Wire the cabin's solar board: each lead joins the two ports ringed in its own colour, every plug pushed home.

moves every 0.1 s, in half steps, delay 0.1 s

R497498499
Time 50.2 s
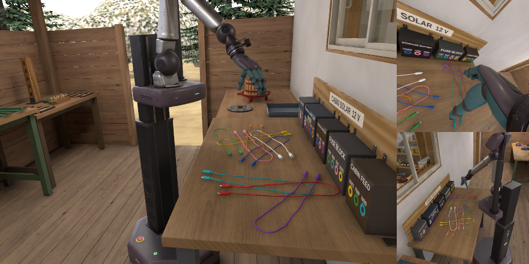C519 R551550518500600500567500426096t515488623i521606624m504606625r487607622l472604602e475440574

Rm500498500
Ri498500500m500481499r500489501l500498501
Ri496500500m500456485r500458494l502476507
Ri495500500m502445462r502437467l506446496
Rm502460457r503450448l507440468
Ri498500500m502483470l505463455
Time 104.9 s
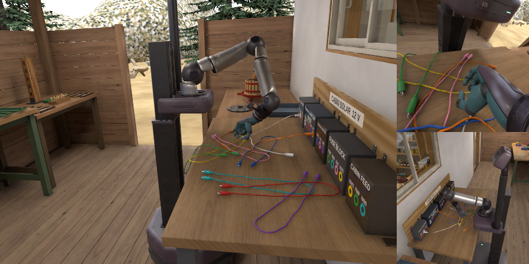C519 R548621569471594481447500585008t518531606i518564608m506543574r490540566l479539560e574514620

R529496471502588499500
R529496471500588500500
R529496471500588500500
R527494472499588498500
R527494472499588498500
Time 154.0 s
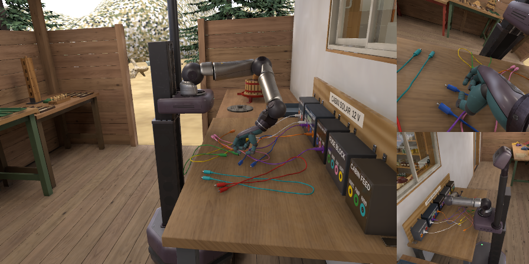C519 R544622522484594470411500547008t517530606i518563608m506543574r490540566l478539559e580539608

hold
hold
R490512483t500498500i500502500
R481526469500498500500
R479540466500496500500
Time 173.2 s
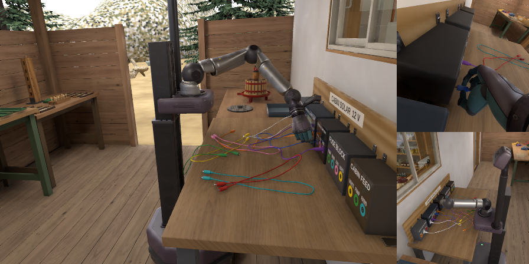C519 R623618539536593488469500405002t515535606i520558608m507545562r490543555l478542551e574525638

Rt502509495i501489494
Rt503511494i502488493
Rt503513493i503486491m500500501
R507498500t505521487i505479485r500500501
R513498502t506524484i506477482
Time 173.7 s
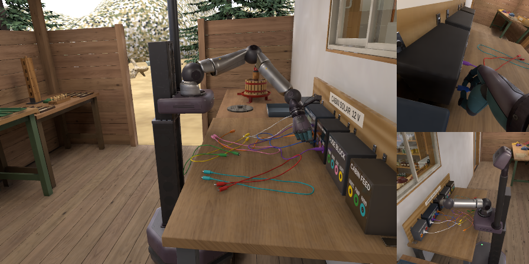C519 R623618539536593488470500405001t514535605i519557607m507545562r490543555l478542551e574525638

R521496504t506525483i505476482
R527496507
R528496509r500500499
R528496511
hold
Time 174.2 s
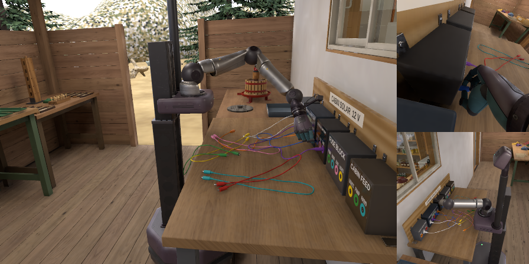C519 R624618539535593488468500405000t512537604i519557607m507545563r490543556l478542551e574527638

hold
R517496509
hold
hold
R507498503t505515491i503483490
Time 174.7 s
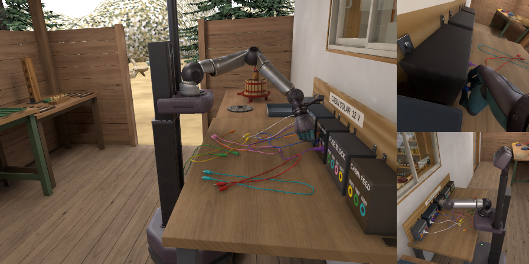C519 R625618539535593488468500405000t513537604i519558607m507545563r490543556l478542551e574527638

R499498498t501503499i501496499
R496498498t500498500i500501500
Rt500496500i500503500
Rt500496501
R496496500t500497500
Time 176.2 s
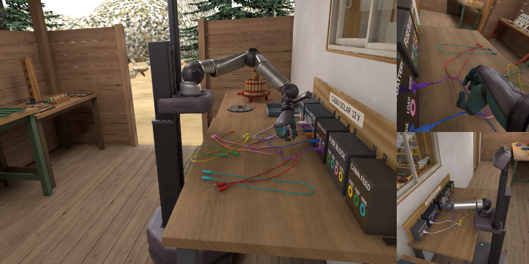C519 R595611531523593471421500439007t517531606i518563608m507543573r490541564l478540557e574529641

R381506453503588501500r500499501l500500501
R382506454503586501500r500499501
R381506453503586501500r500499501l501500501
R382506452503586501500
R382506452503586501500
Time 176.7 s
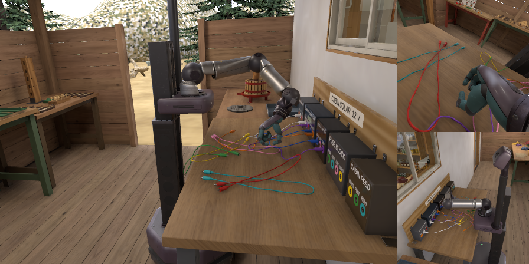C519 R570613521501593464400500497007t517531606i518563608m507543574r490540566l479540559e578535626

R381506450502586499500
R381506450502586499500
R381506450502586499500e486518357
R382506452502586499500e475518354
R385506452502582499500e465516356
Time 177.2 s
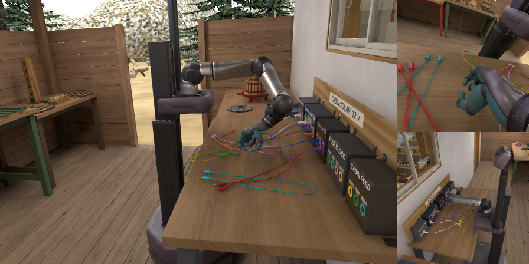C519 R545614511481594471417500556007t517531606i518563608m507543574r490540566l479539559e579538599

R401504459500570500500e461512374
R422502467500556500500e464512401
R452500482500534500500e476508440
R476500491e487504471
hold
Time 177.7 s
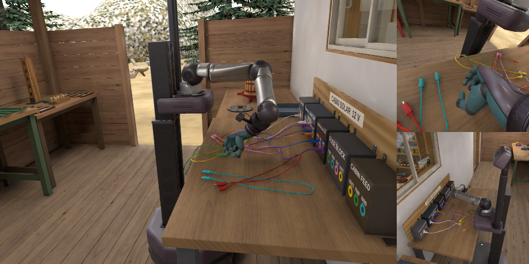C519 R528615505471594482448500585007t517531606i518563608m507543574r490540566l479539559e572541575

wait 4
R499498503
hold
hold
R498500504 B500496500
B500485500
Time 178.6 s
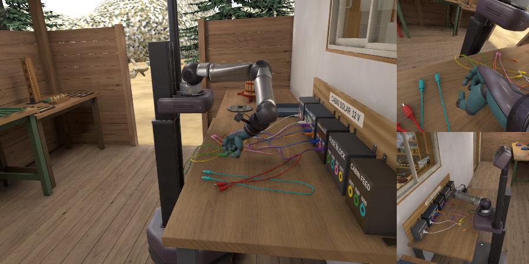C519 R527615505471594482448500586007t517531606i518563608m507543574r490540566l479539559e571541574

R498500501 B501469500
B502455500
B502446500
B502444501
B502449501
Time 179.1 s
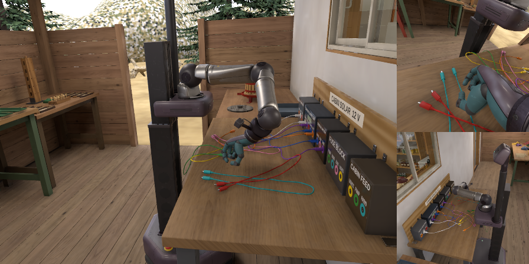C519 R525615484470594482448500586007t517531606i518563608m507543574r490540566l479539559e569541557

B501459500
B500473500
hold
hold
hold
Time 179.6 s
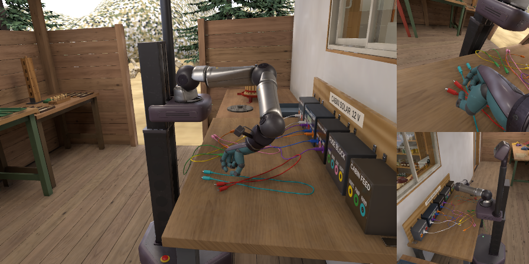C519 R523615468471594482448500586007t517531606i518563608m507543574r490540566l479539559e567541538

hold
hold
hold
hold
hold
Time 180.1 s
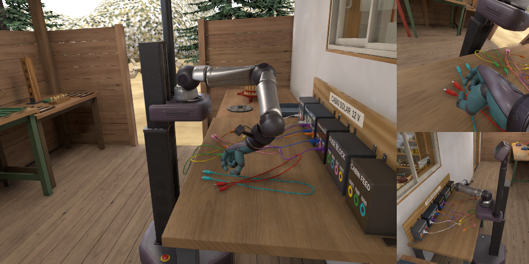C519 R523615469471594482448500586007t517531606i518563608m507543574r490540566l479539559e567541539

R486514492t500497500i500503500
R474532483500502500500
R460548473t500498500
R455556468
R458556474
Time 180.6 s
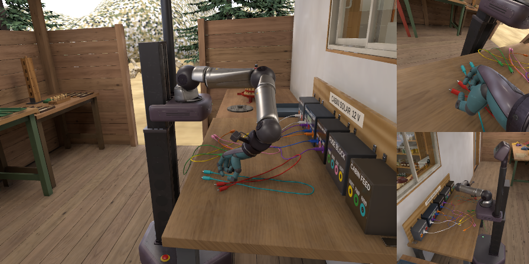C519 R519620466470594482449500586011t517528606i518566608m507543574r490540566l479539559e565543535

R469552479
R486540492500502500500
R502528503
R514518512
R522512517
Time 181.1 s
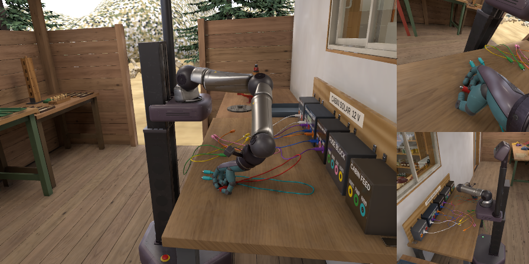C519 R515629463470594483450499587011t517528606i518566608m507543574r490540566l479539559e562549529

Rr500500501
Rm499500501
R503504505i499500500m499501502
hold
hold
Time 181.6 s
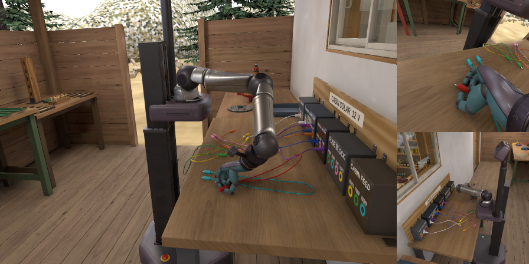C519 R517630465470594483450500587011t518528606i518566607m506543574r490540566l479539559e563549531

hold
Rt498500501
hold
Rt498505500i500495500
Rt499505500
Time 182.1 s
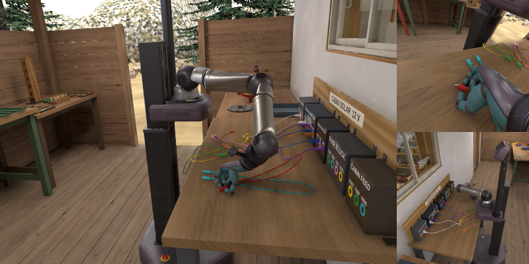C519 R517630465470594483450500587011t518529606i517566608m506544575r490540566l479539559e563549531

hold
R499504503i501495500
hold
Rt499502500i500495500
Rt500501499i500498499m501500499r500500499
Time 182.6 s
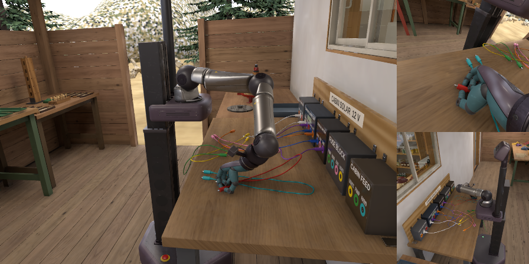C519 R518630465470594483450500587004t518533606i519559608m506544575r490540566l479539559e563549531

Rt500507497i501493496m501500497r500500497l500500498
Rt501512494i502488493m500500497
Rt501513493m500500497r500500497l501500497
R499496503t501514493i502487493m500500497r500500497
R499472503t501514494m500500497r500500497l501501498
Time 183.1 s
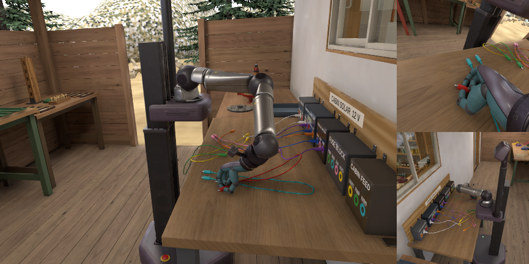C519 R518630465470594483450500587001t518535605i519557606m506544571r490540563l479540557e563550531

R501442506499498498500m500500497r500500497l500500498e512470521
R510412517499490498500t502510495i497492496m500500497r500500497l500500498e526454543
R523396538499480498500t503506497i494496498m500500497l500500498
R544394569500464500500t504506497m500500497r500501497l500501498
R561400598498450501500m500500497l500501498
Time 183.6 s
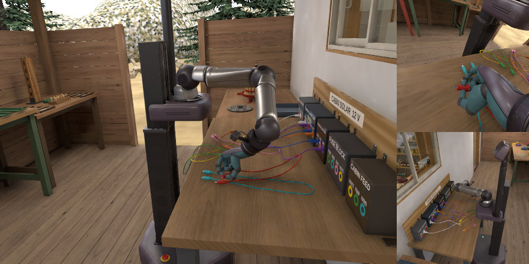C519 R520617468472594480444501583001t517535606i519558607m506544566r490540559l479540553e566543537

R575408621497438499500t502508496i501493497m500501498
R580414629499432498500t501509495i501491496m500501498r499501499l500501499
R582416633499430498500t501511494i502490495l500501499e497430724
R583420634499428498500t501512494i502489494r500502499e471436723
R584426636499428498500t502514493i503488493
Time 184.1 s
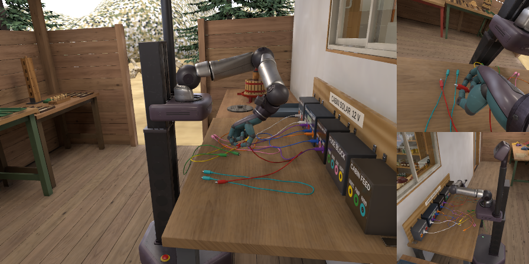C519 R537598492485594469413503550002t519535606i518557607m506545563r490541557l478542551e574527576

R585434638499426498500t502514492i503487492
R588446638501424497500t502515492i503486492
R591458639501422497500
R593472643501420497500
R593486643501420497500
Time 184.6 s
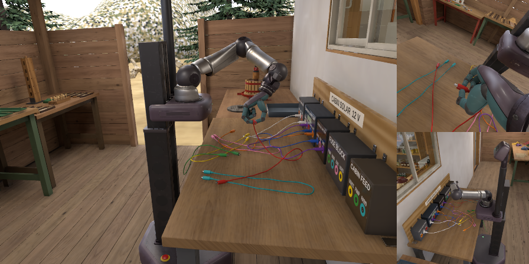C519 R556586520505594466400505498001t519535606i518557607m506545562r490542556l478542551e558514619

R593504643501420497500
R593520640502422499500t501514493i502487493r499501500e386496597
R592534638502422499500t501509496i502491496r499501499e398506578
R591546636503422498500t500507497i499493497e412512563
R589558633503424498500e427512549
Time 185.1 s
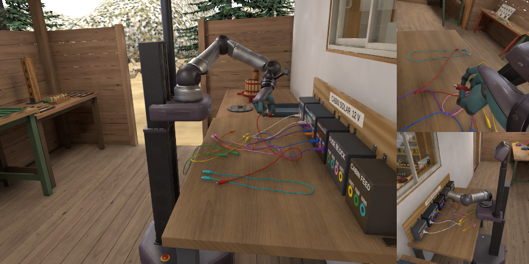C519 R577588550523594474417506445001t518535606i521557608m506545562r490543556l478542551e534511643

R588566631502426496500t502507496e439514539
R587570630502426496500t502509495i502492495e453520531
R588572627503428498500t502511495i502490495e468524524
R588572620503430498500t501512494i502489494e484526516
R589568605504438500500t501514493i502488493e503528510
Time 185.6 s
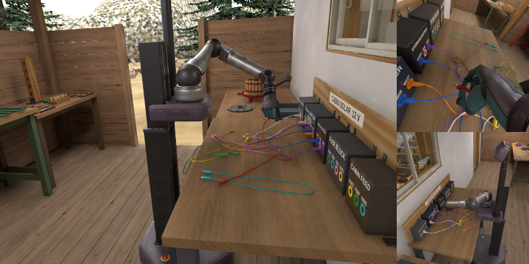C519 R597602578534594492457508410001t519535606i519557608m506545562r490543555l478542551e522515651

R583558576503452498500t502515492i503486492
R573546545503470498500i503486491
R548530518
R525514506502494499500
Rt501513493i502488493
